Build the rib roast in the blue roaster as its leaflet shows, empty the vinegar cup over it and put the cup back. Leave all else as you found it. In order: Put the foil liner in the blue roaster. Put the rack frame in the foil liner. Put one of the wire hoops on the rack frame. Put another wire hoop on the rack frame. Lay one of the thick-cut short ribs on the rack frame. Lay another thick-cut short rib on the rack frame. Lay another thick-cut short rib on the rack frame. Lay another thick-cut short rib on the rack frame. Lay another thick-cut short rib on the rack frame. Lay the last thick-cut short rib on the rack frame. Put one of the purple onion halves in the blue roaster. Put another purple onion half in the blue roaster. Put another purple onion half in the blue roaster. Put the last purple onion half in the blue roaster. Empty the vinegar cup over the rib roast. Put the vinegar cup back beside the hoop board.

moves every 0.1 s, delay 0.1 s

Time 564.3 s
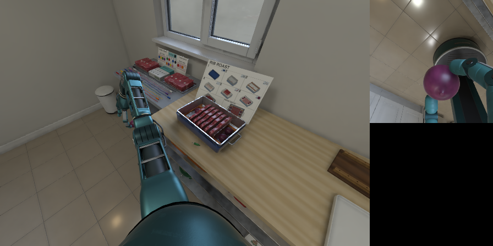C547 R431628373500598479586489449099t500398641i530517652m469518652e470592315 E500547

B549501509
B538501507
B524501504
B510501499
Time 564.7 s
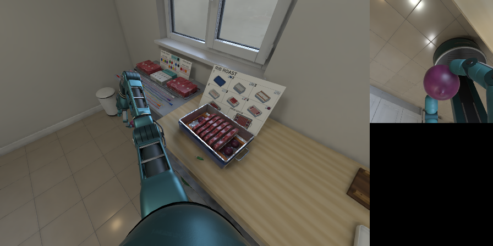C547 R431629373500598479586489449099t500398641i530517652m469518652e470592316 E500547

B502501488
B502501473
R502499500 B506501457
B509500444
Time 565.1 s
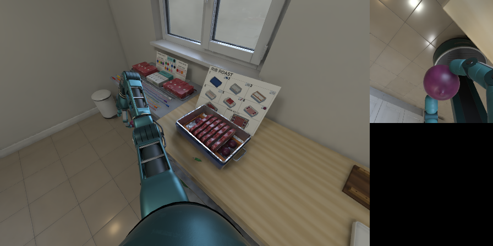C547 R431628374501598480586489449099t500398641i530517652m469518652e468592319 E500547

R502502504 B510500434
R502500501 B511500429
B511500428
B511500429
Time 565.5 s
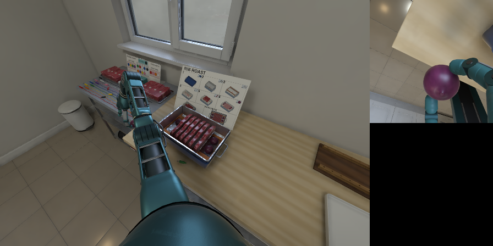C547 R431628373500598479586489449099t500398641i530517652m469518652e467592317 E500547

B511500435
B509500443
B507500456
R499499498 B505500471
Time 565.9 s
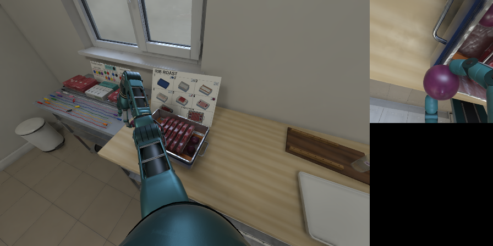C547 R431628373500598479586489449099t500398641i530517652m469518652e468592317 E500547

B502501488
R498500498
R498500499
hold
